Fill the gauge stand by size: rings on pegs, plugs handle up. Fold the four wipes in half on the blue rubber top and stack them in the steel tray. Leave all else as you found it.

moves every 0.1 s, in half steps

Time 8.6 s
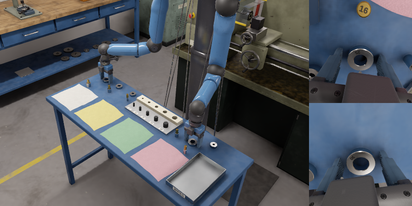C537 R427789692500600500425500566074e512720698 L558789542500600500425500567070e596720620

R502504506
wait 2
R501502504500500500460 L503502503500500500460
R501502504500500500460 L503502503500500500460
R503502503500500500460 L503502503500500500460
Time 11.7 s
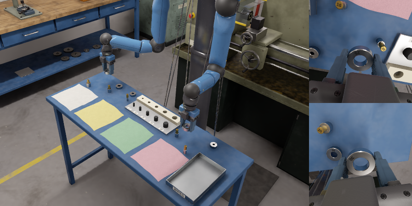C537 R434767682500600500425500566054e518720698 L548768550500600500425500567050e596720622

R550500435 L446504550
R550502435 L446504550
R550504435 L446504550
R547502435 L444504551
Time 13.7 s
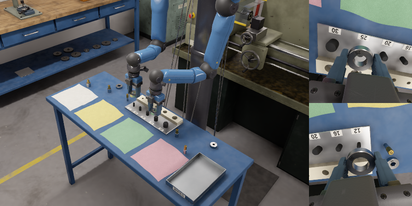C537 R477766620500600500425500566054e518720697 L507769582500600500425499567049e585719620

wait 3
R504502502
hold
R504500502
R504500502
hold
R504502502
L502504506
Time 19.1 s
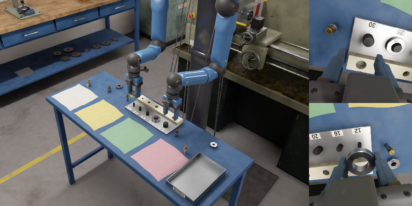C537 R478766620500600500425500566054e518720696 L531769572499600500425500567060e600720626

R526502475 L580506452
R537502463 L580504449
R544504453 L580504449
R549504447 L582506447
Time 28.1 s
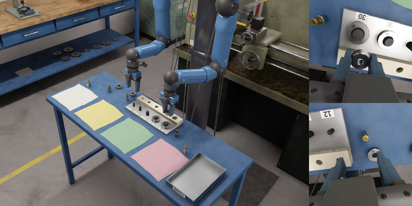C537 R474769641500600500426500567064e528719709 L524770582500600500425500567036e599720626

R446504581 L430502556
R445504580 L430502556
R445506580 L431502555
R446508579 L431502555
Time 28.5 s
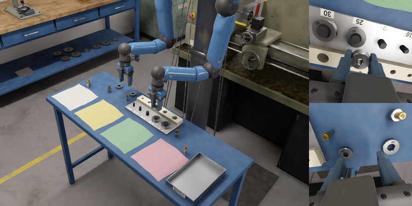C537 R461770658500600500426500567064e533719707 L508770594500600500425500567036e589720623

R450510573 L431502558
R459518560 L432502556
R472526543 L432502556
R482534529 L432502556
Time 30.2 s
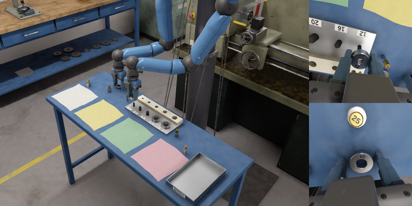C537 R451788672500600501426499567054e531719702 L476770618500600500425500566036e561712625

R502502506500500500460
R504504505499500498460
R504504505497500500490
R501504504500500500490
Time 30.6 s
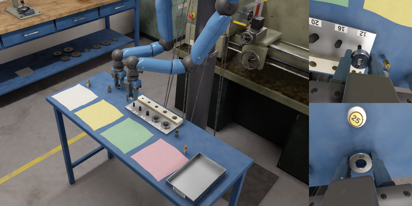C537 R451788673500600500426500567043e532719702 L476770618500600500425500566036e561712625

R501504504500500500490
hold
hold
hold
hold
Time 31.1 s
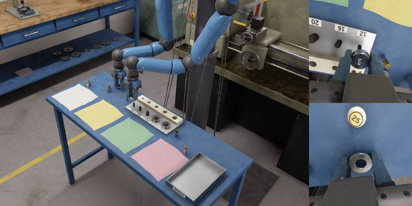C537 R451788673500600501426499567043e531719702 L476770618500600500425500567036e561712625

L504508505
L505518506
L509526508
L509528508
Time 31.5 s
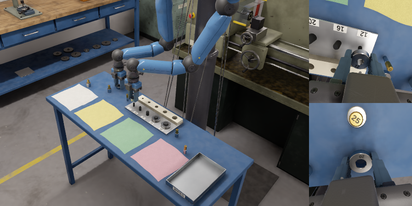C537 R451788673500600501426499567043e531719702 L476775618500600500425500566036e561712625

L507524508
L505518506
L504516505
L503516503
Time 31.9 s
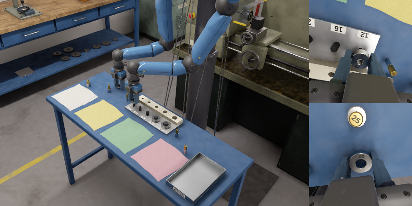C537 R451788673500600501426499567043e531719702 L477779619500600500425500567036e562712626

L503514503
L503514503
L503516503
L503514503
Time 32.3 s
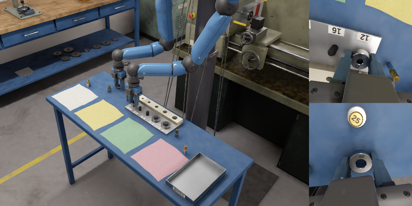C537 R451788673500600501426499567043e531719702 L477782619500600500425500566036e561712625

L503514503
L503514503
L503512503
L504510505
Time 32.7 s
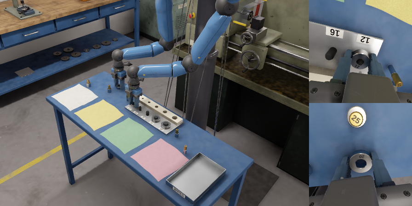C537 R451788673500600501426499567043e531719702 L477785619500600500425500566036e561712625

L503506503
L503502503500500500511
hold
hold
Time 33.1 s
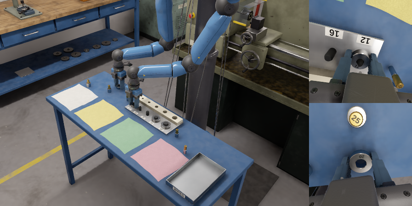C537 R451788673500600501426499567043e531719702 L477786619500600500425500566042e561712625

hold
hold
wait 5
R501494504 L503492503
R501484504 L501480502
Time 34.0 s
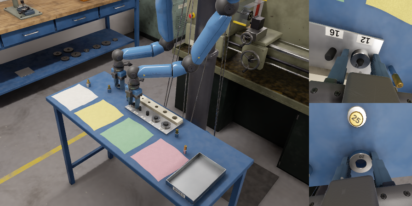C537 R451788672500600500426500567043e532719702 L477785619500600500425500566047e561712625

R504468505 L500464503
R504452505 L504452502
R503442503 L510446496
R504442499499498498500 L518448490
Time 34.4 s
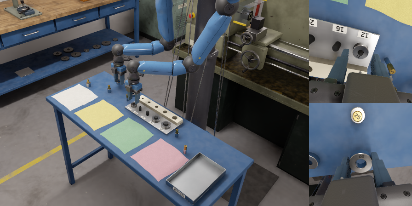C537 R451777672500600500426500567043e532719702 L477775618500600500425500566047e563713625

R512450484 L533464471
R522460467 L550480451
R533478450 L561494439
R541494438 L565502435
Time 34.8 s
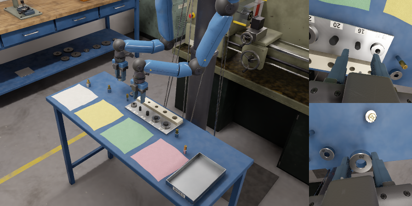C537 R455768665500600500425500566043e532719704 L487769608500600500425499566047e571716623

R544502432 L568504435
R543504431 L567502437
R543504431 L564502436
R545504429 L564504436
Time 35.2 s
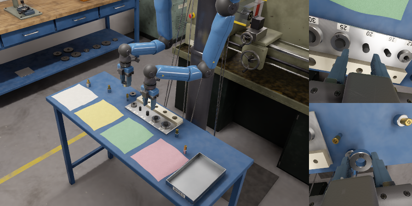C537 R465768649500600500425500566043e529719707 L502769593499600501425499567047e583719621

R545506429 L565504435
R545506429 L565502435
R543504428 L565502435
R546502428 L565502435
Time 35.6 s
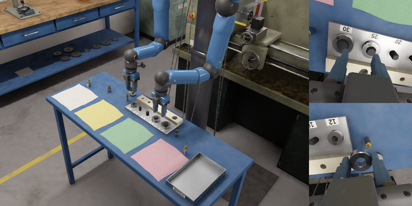C537 R474769633500600500425500566043e523720705 L516769578499600501425499567047e591720621

R546502428 L565502435
R545504429 L564504436
R545504429 L559506440
R543504428 L555508447
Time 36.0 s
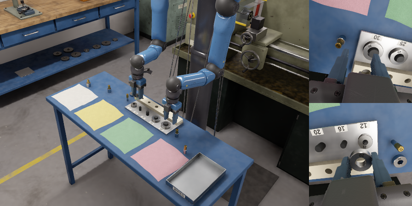C537 R484769617500600500425500566043e518720696 L530769563499600501425499567047e594720622

R543502428 L542516460
R543502431 L529524475
R538502440 L518530487
R533502453 L510534494
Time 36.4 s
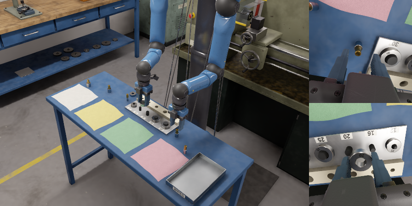C537 R492769602500600500425500566043e515719685 L537774556500600500425499567047e595720621

R525500468 L504536499
R515500481 L503534503
R509500492 L503528503
L503522503
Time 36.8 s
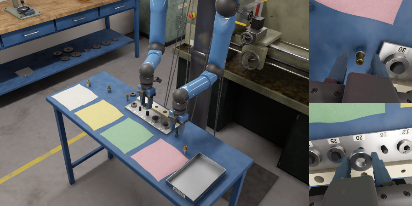C537 R496769596500600500425501566043e515719680 L537781556500600500425500566047e595720621

R503502503 L503512503
hold
hold
L503502503500498500460
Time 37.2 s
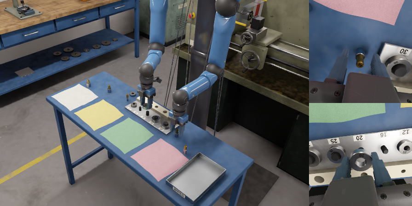C537 R496769596501600500425501566043e515719680 L537782556500600500425500566047e595720621

L503502503500498500460
L503502503500500500460
L501502504500502500462
hold
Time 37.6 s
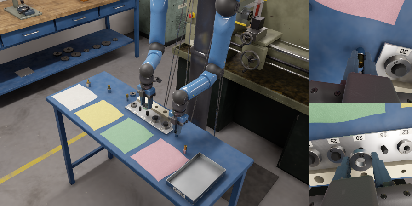C537 R496769596501600500425501566043e515719680 L537782556500600500425500566013e595720621

hold
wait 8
R507508505
R508518506501500502500
R511526509
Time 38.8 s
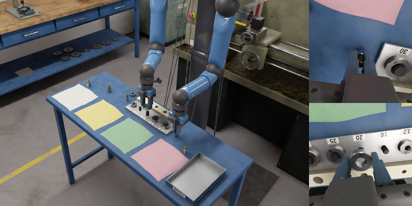C537 R496771597500600500425500566043e515719681 L537782556500600500425500566013e595720621

R511528509
R509526508
R507520505
R505516503
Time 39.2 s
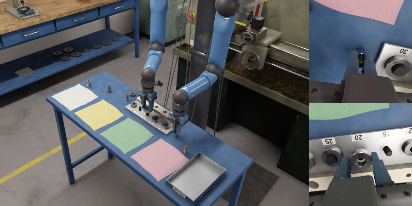C537 R497776598500600500425500566043e516719682 L537782556500600500425500566013e595720621

R504514505
R503514503
R504516502
R504516502
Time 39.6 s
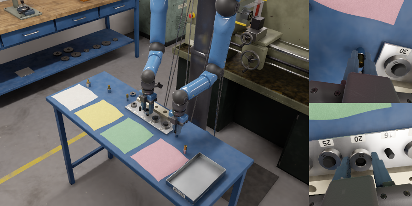C537 R497780598500600500425500566043e516719682 L537782556500600500425500566013e595720621

R504516502
R503516503
R503516503
R504514502
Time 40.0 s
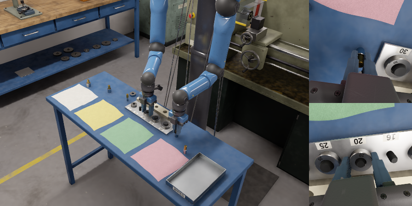C537 R497783598500600500425500566043e516719682 L537782556500600500425500566013e595720621

R504512502
hold
R503506503500500500512
hold
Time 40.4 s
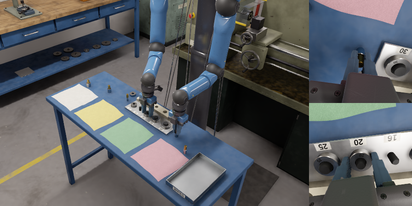C537 R497784598500600500425500566043e516719682 L537782556500600500425500566013e595720621

hold
hold
hold
hold
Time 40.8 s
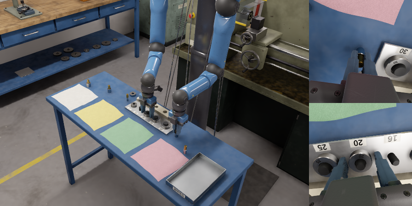C537 R497785598500600500425500566055e516719682 L537782556500600500425500566013e595720621

R504492502 L503494503
R504482502 L503482503
R504466502 L503464503
R503452503 L503448503
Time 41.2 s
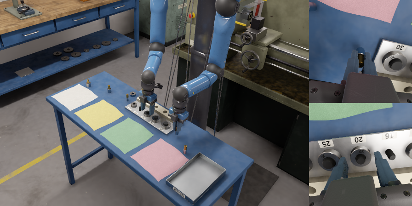C537 R497779598500600500425500566055e516719682 L537776556500600500425500566013e595720621

R499448514 L498442513
R494452527 L493446525
R482468550 L481464545
R474486571 L470482566
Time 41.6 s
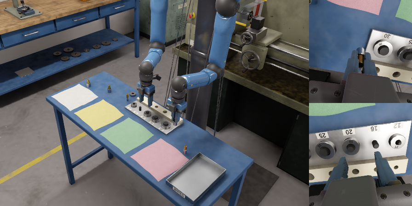C537 R494769606500600500425500566055e516720687 L534765563500600500425500566013e595720622

R469498583 L463496580
R467502587 L463502583
R468504589 L463504583
R468504589 L463506583
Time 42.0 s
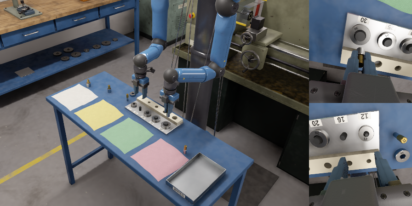C537 R486769624500600500425500566055e520720702 L525765580500600500425500566013e598720625

R467504587 L463506583
R467504584 L463506583
R469506583 L463506583
R472508577 L463506583
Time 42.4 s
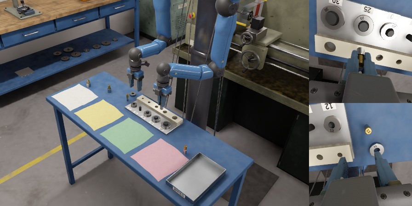C537 R478769643501600500425500566055e528719712 L516766598500600500425500566013e597720625

R477516559 L467504574
R486524542 L470502563
R491530526 L478504545
R496534517 L488504526
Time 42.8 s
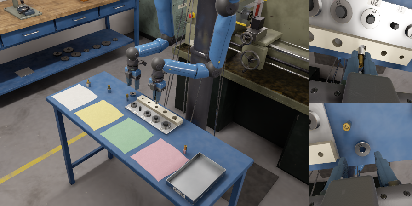C537 R474774650500600500425500566055e534717714 L510766609500600500425500566013e594720625

R499536508 L496502514
R502536506
R503536503
R503536503
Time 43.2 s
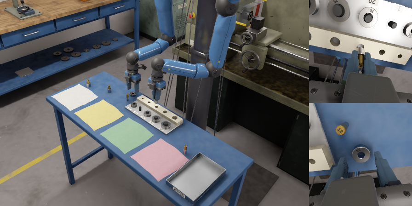C537 R474781651500600500425500566055e534717714 L510766610500600500425500566013e593720625

R503536503
R503536503
R503530503
R503522503
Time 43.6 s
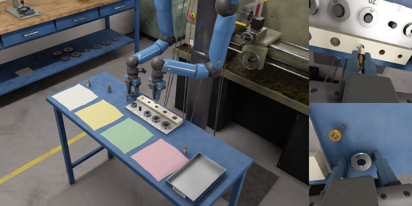C537 R474788651500600500425500566055e534718714 L510766610500600500425500566013e593720625

R503514503
hold
hold
R503502503498500501460
